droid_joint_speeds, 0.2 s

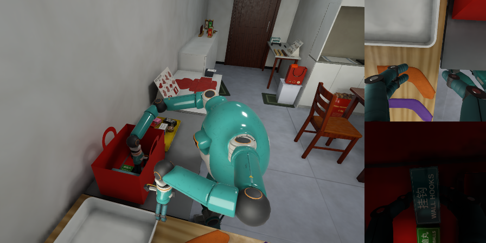R joints 89 35 -85 75 95 -75 -10, 493 -61 42, -17 6 -98, 40 92 -1, 45, tips 0 -30 145, 12 32 147, -12 33 146. L joints 105 95 -89 124 -78 78 -65, 385 322 231, 0 0 -100, -40 -92 0, 68, tips 0 43 146, 12 -42 147, -12 -42 147. Torso joints 457. Base. Camera 410 779 986, -15 -81 -57, -99 16 3

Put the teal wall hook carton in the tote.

[-0.06, -0.13, -0.13, -0.17, -0.01, 0.15, -0.06, 0.76, 0.000, 0.000, 0.000, 0.000, 0.000, 0.000, 0.000, 0.000, 0.000, -0.01, 0.00, 0.00, -0.01, 0.00, 0.00, -0.01, 0.46, 0.000, 0.000, 0.000, 0.000, 0.000, 0.000, 0.000, 0.000, 0.000, 0.001, 0.000, 0.000, 0.00]
